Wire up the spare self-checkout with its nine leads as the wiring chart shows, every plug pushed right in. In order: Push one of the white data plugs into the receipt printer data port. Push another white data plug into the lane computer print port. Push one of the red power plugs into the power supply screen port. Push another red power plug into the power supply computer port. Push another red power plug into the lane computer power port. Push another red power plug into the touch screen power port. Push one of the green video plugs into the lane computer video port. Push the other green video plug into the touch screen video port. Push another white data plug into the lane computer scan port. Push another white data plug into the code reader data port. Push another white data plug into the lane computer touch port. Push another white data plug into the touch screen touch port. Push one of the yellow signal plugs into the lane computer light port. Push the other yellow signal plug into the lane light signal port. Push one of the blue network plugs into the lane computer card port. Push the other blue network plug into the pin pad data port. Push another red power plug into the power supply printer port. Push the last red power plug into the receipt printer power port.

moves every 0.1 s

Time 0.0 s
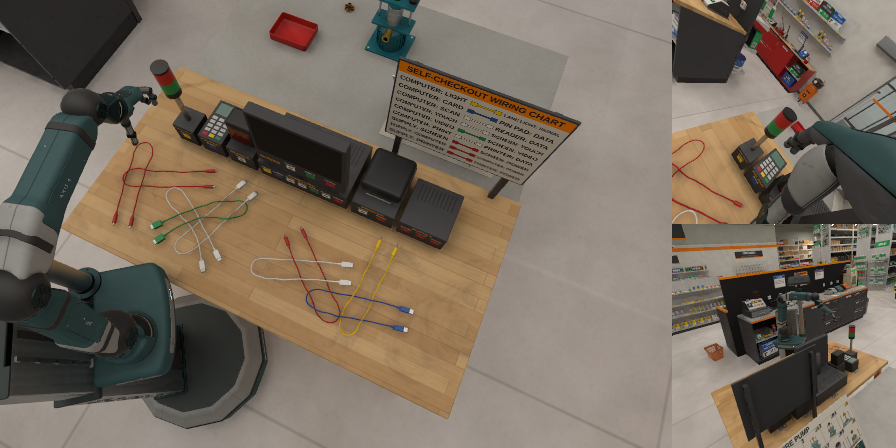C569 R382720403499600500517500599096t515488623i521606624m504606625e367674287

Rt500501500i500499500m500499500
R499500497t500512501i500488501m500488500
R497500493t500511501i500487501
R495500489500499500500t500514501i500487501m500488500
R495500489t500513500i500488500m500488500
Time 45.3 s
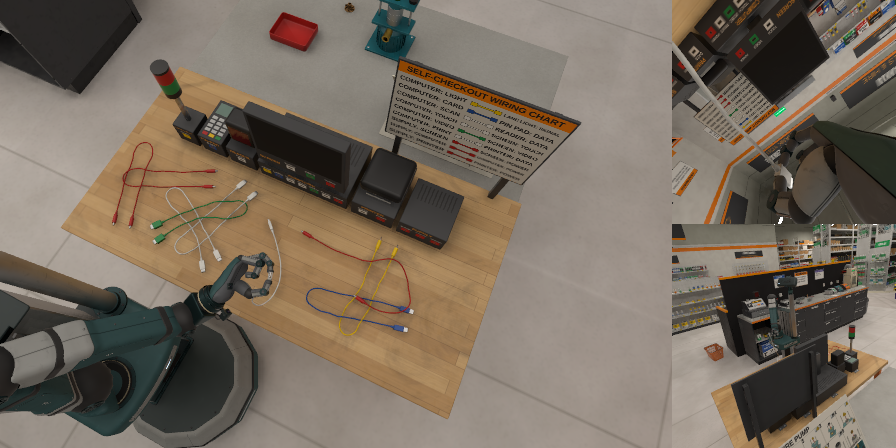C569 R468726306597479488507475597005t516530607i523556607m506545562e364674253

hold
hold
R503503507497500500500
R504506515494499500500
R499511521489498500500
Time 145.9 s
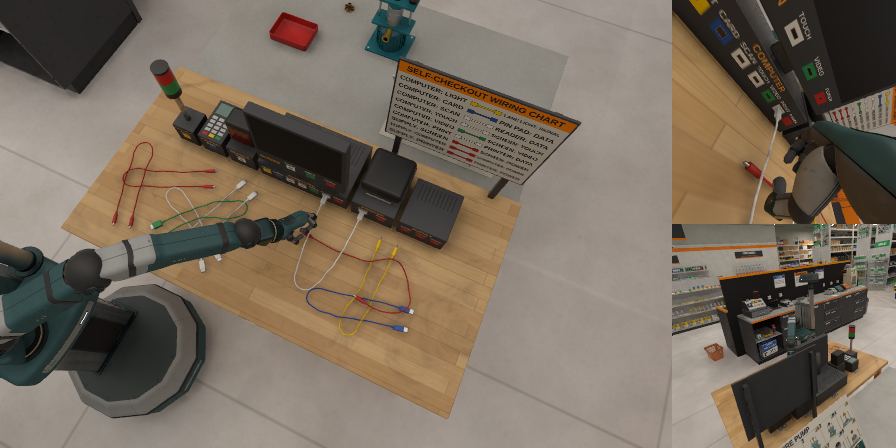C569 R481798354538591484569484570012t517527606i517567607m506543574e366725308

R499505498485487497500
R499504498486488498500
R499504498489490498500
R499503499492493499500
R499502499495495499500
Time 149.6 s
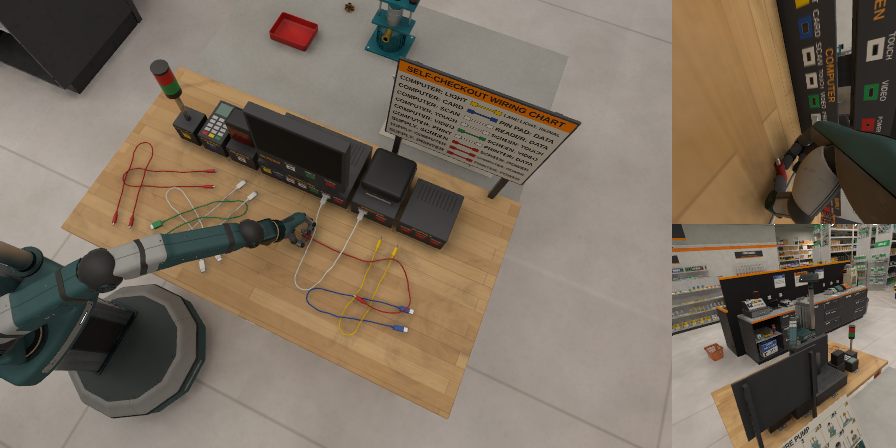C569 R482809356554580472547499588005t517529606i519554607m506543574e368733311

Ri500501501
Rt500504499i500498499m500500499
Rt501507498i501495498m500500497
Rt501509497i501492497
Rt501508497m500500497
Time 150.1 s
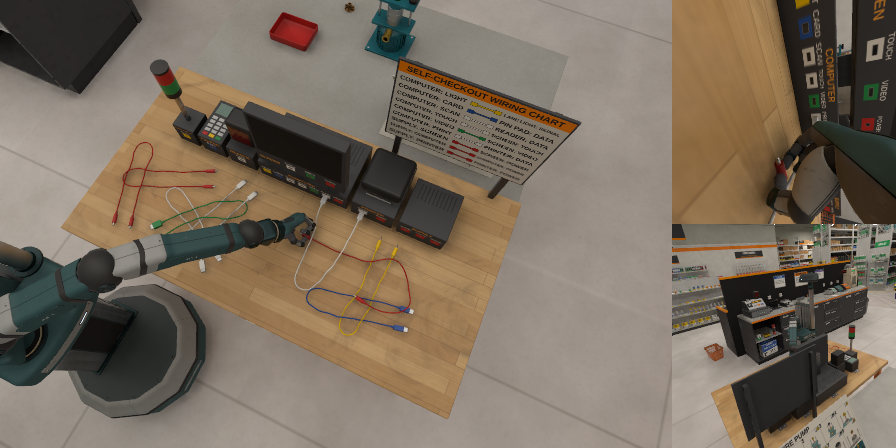C569 R482809356553580472547499588002t517532607i519555608m506543572e368733311

Rt501508496i502490495m500500497
Rm500500497
Rm500500497
hold
R499507499t501508495i501489495m500500497
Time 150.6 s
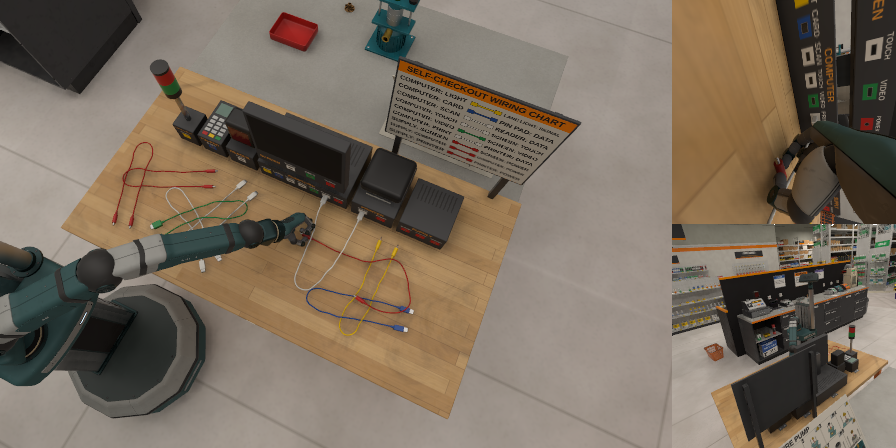C569 R482808356554580472547499588001t518533607i520555608m506544568e368733311

R496505501499499501500
R493502504
R488501507500498501500t501509495m500501497
R484502509500498500500
R483502510500498500500
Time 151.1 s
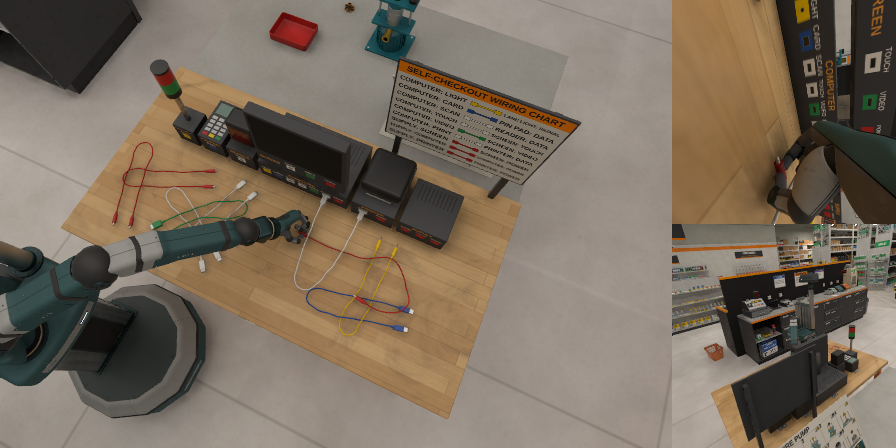C569 R478808359554580473545500589002t518533608i519555609m506544564e366729312

R484502510500498500500
R485502509500498500500
R486502507499498500500
R491502504
hold
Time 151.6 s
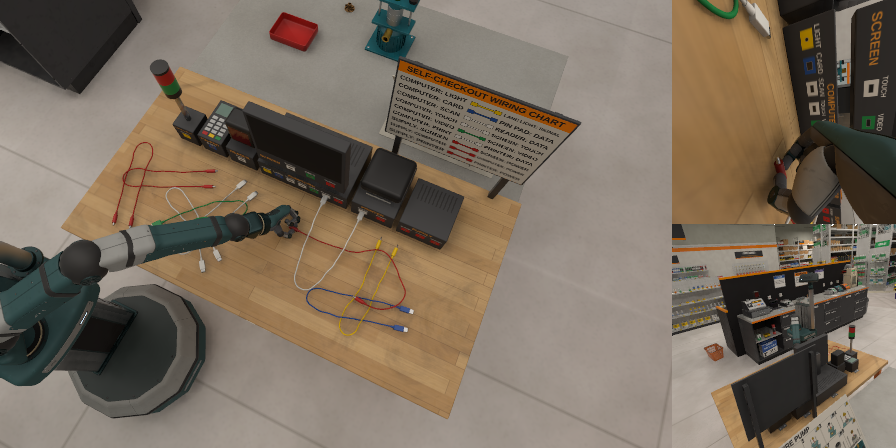C569 R471808363555580475542500591002t517533608i519555609m506545563e363724313

R499502500500500501500
hold
R500502500
hold
hold
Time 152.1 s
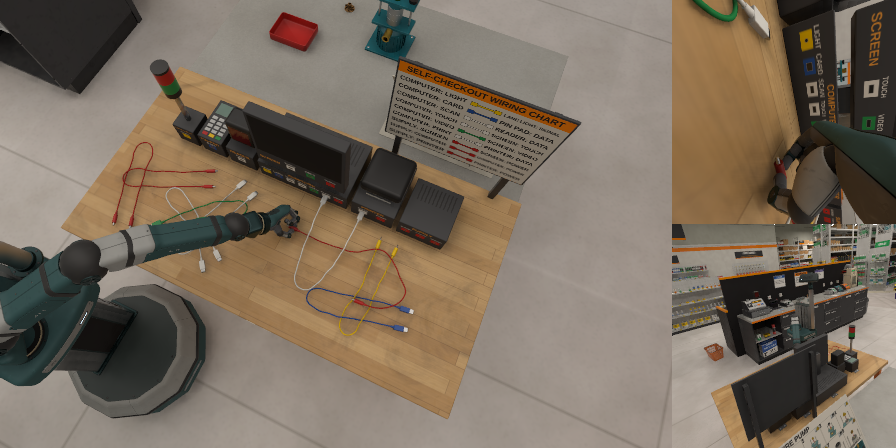C569 R471808363555580475542500591002t517533608i519555609m506545563e363724313

R500502499501502502500
R500503499503504505500
R500504499505507509500
R500504499506510511500
R500505499507512513500
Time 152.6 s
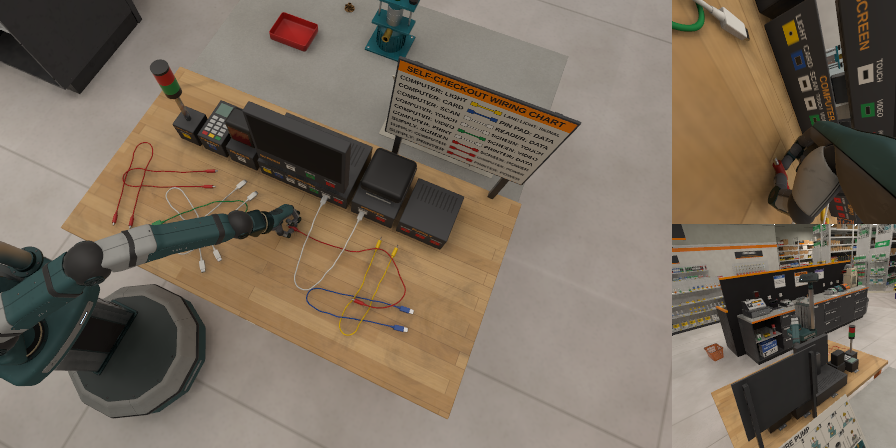C569 R471809363541588475552499585002t517533607i519555609m506545563e364726313

R500505499508513513500
R500505499508514512500
R500505499508515511500
R500505499509515510500
R500505499509515509500
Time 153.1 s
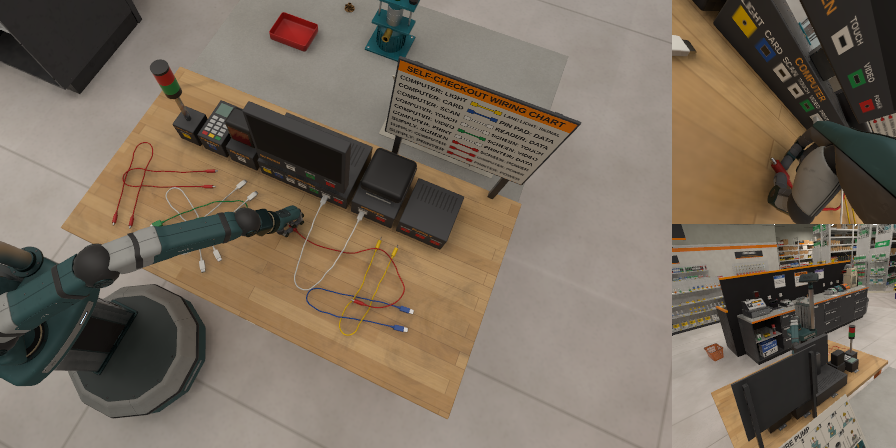C569 R470809363518597482572499569001t518533607i519554609m506545563e366731313

R500504499509516509500
R499504499509516508500
R499504499510516507500
R499504499510516506500
R500504499510516506500
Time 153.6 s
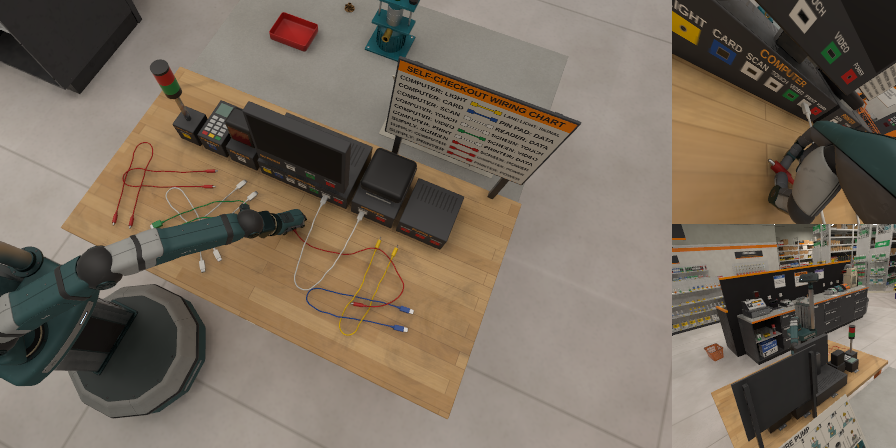C569 R470810363503600497588499547000t517534606i519554609m506544563e367733313

R500504498510516506500
R500504498511516505500
R499504498511517504500
R499503499512516504500
R499503499512516503500
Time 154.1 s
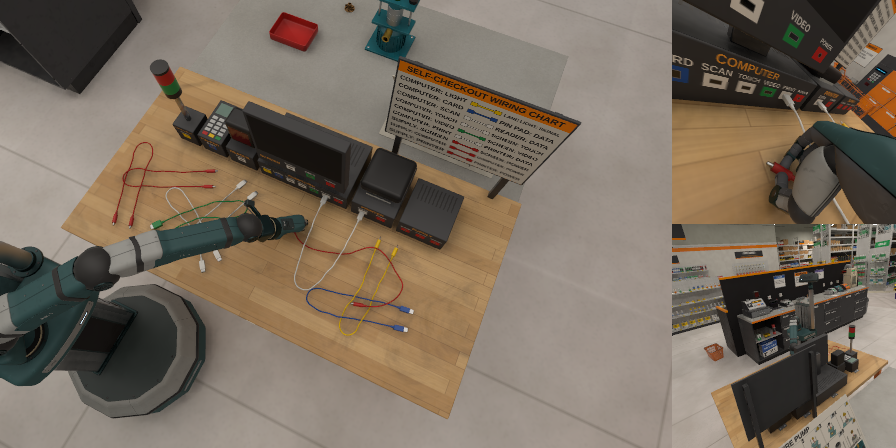C569 R469810364497599517598500520000t517534606i519554609m506544563e367731311

R499503499512516502500
R499504499513516502500
R498504499513515501500
R498504500514515500500
R499504500514514500500
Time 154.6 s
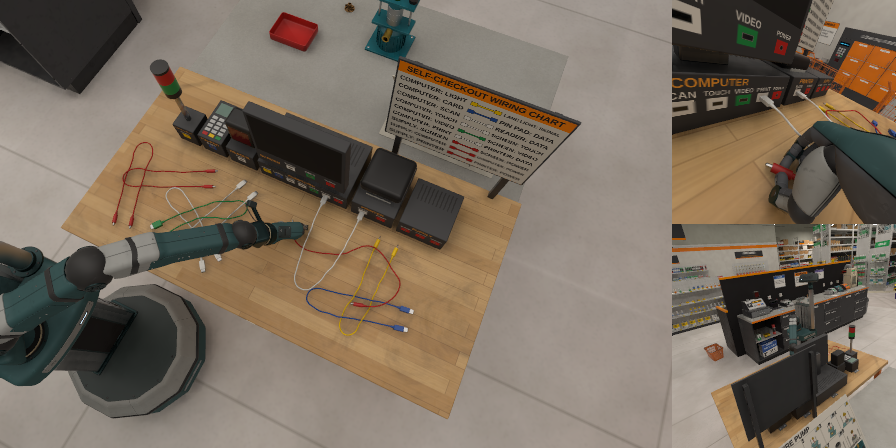C569 R469810364503592539600499493000t517534606i519554609m506544563e366726310

R499504500515514499500
R499504500515513498500
R498504500515512497500
R498504500516511497500
R499504500516511496500
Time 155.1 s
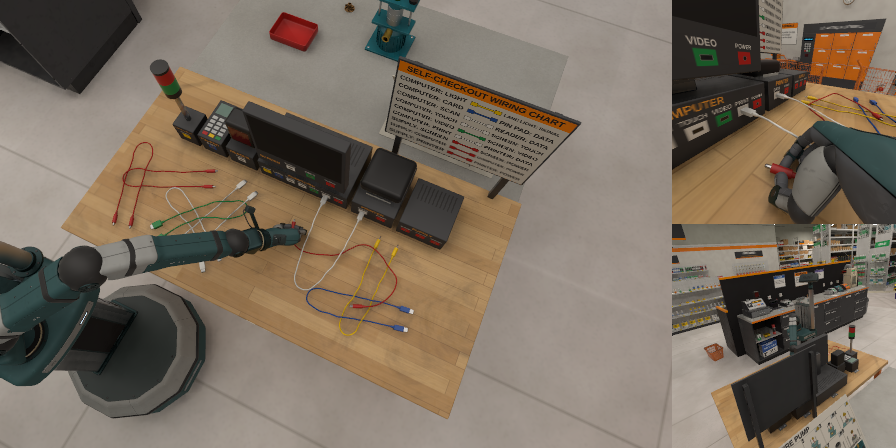C569 R470809365518578560596499472000t517534606i519555609m506544563e364723309

R499504500516510495500
R499504500515508495500i502488493m500501500
R499504500512506496500
R499503500509504498500
R499503501505502499500
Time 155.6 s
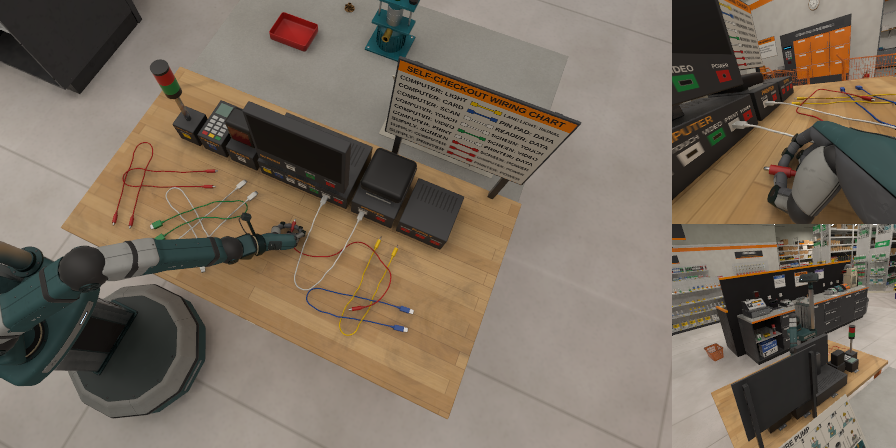C569 R470809365530562572592500462001t518534607i521555609m506545563e364723309

R500503501
hold
Rt501507496
Rt501506497i500490494
Rt500502499i499497498
